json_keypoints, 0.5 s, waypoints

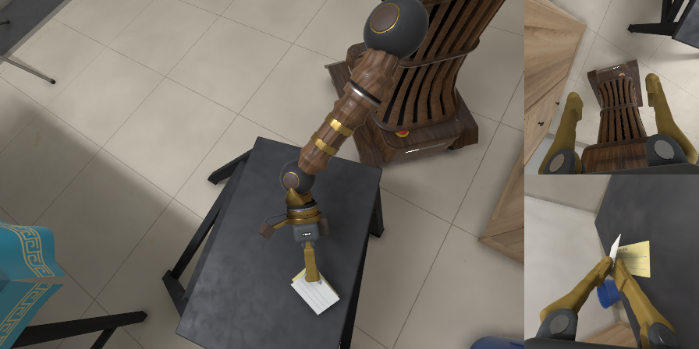R 645 -539 61, 86 -7 -50, -50 5 -87, 0. L 429 -47 285, 0 0 -100, 0 -100 0, 100. Camera 670 -558 698, -39 -6 -92, 18 97 -14
{"right": {"points": [541.9, -530.2, 120.9, 650.3, -539.5, 69.4, 640.3, -538.5, 52.1]}, "left": {"points": [428.8, -47.2, 404.8, 428.6, -107.1, 284.8, 428.5, 12.9, 284.9]}}

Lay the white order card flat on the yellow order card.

{"right": {"points": [543.2, -528.7, 109.7, 651.7, -538.0, 58.3, 641.8, -537.0, 40.9]}, "left": {"points": [428.7, -47.2, 404.8, 428.7, -107.2, 284.8, 428.6, 12.8, 284.9]}}
